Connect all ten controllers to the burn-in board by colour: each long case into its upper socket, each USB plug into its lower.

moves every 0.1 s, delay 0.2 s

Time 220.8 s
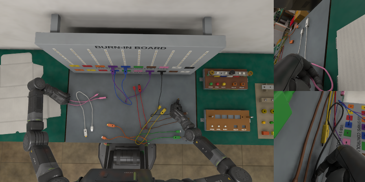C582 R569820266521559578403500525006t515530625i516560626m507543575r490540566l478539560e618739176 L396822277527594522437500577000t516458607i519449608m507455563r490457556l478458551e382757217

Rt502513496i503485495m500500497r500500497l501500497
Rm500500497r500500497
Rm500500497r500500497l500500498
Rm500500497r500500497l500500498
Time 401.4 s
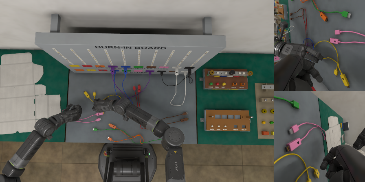C582 R452806269468580550412495452017t517525607i517569608m507544575r490540566l479540559e549748219 L420787262493571570404475516017t515477624i516433625m506457574r490459566l479461560e359740169

R544477493496513514500e554498480 L509511514503479495500t500504501i499494501m500500501
R542479493497514514500 L507511514503479495500t499509502i498490502l500500501
R542480493497514514500 L507512513503479495500i499495501
R541480494497514514500 L507513512504480495500
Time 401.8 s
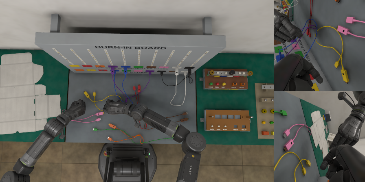C582 R470796266462577552408476469017t517525607i517569608m507544575r490540566l479540559e572746214 L422792268479569569402482487012t515473624i516434625m506456574r490460565l479461559e365750170

R542481494498514514500 L508513511505480496500
R544480493499514514500 L508515511505479496500
R545480493500513514500 L509516511505479497500
R547478493500513514500 L509518510505479497500
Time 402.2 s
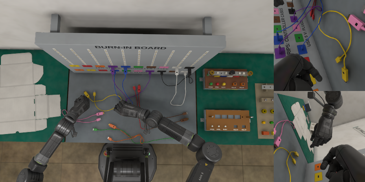C582 R488787264459571558411456490017t517525607i517569608m507544575r490540566l479540559e594747199 L425799273463568564410491457016t515475624i515431625m506457574r490460566l478461559e379767169

R548478493501513513500 L509520510505480497500
R546478493501511511500 L507521508505483498500
R543482493501508508500 L507522506504487499500
R543489494502505502500e513503462 L506521504502492500500
